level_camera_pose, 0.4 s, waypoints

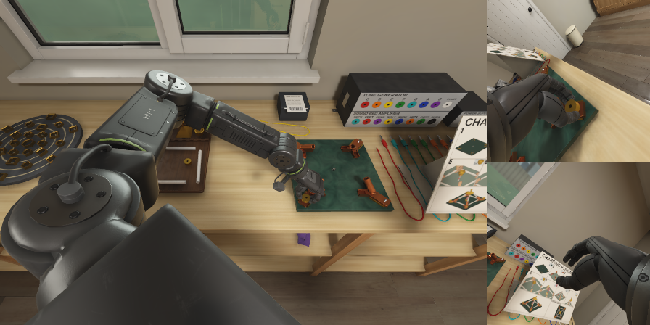R 515 253 91, 17 76 62, 20 -64 74, 28, tips 13 19 105, 20 59 105, 5 60 105, -8 34 55, -18 33 50. L 188 576 312, 0 100 0, -97 0 25, 18, tips 13 -24 104, 20 -54 105, 5 -55 105, -9 -36 47, -18 -35 43. Base. Head 40 52. Camera 624, 0 79 61, 100 0 0
R629563273517576562520436574028t500500500i500500500m500500500r500500500l500500500 L547644328500600500403500525018t500500500i500500500m500500500r500500500l500500500 B500500500 E500500

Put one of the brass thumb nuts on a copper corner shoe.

Ri500499500r500500499 L547644328500600500403500525024t500503500i500496500m500497500r500501500
